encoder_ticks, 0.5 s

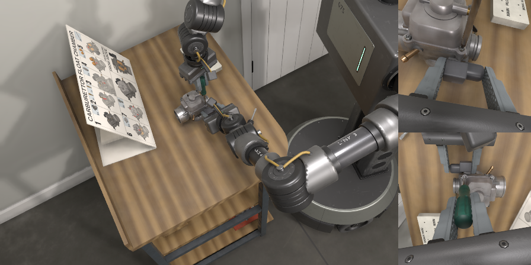R joints 124 7 -128 96 -54 30 -121, 537 -100 974, 0 0 -100, 88 48 0, 18. L joints 86 17 -118 100 -6 -10 -94, 523 -86 834, 20 -79 -58, -97 -24 0, 50. Torso joints 671. Base. Camera 623 654 1989, -3 -50 -86, -96 26 -12
3458,2129,597,3141,1433,2392,670,18,3021,2238,700,3182,1983,1937,977,50,671,0,0,2048

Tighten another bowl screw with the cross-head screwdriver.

3439,2140,627,3137,1396,2377,859,8,3020,2237,700,3182,1985,1935,975,41,671,0,0,2048
